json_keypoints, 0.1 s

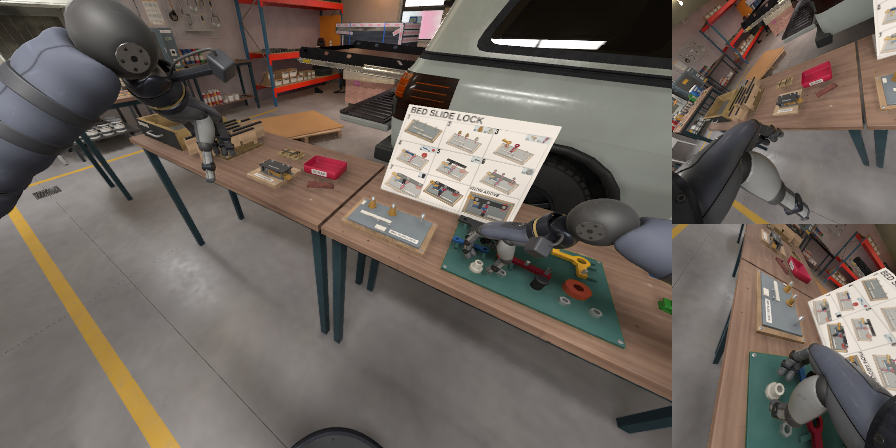R 462 -373 33, 0 0 -100, 92 39 0, 36, tips 15 21 124, 24 72 125, 6 72 125, -10 41 66, -22 39 60. L 574 203 249, 0 0 -100, -100 0 0, 96, tips 15 12 123, 21 -106 124, 4 -106 125, -13 -107 122, -28 -104 102. Base. Camera 134 -5 452, 75 -5 -66, -6 -100 0
{"right": {"points": [461.9, -372.5, 153.0, 436.2, -383.4, 32.9, 487.7, -361.7, 33.0], "thumb": [15.0, 21.3, 124.1], "index": [23.6, 72.0, 124.9], "middle": [6.1, 72.3, 124.9], "ring": [-10.3, 40.6, 65.9], "little": [-21.8, 38.7, 59.9]}, "left": {"points": [573.7, 203.3, 368.5, 515.7, 203.2, 248.5, 631.7, 203.3, 248.5], "thumb": [15.1, 12.0, 123.1], "index": [21.1, -105.7, 124.2], "middle": [4.0, -106.2, 125.3], "ring": [-12.5, -106.9, 121.5], "little": [-28.1, -104.4, 102.2]}, "base": [0.0, 0.0, 0.000]}

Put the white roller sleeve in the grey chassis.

{"right": {"points": [461.8, -372.5, 145.8, 439.1, -382.3, 25.7, 485.0, -362.9, 25.8], "thumb": [15.0, 23.9, 124.1], "index": [23.6, 68.4, 124.9], "middle": [6.1, 68.2, 124.9], "ring": [-10.3, 40.7, 65.4], "little": [-21.3, 38.8, 59.5]}, "left": {"points": [573.7, 203.4, 368.5, 515.7, 203.3, 248.5, 631.7, 203.4, 248.4]}, "base": [-0.2, 0.0, 0.000]}
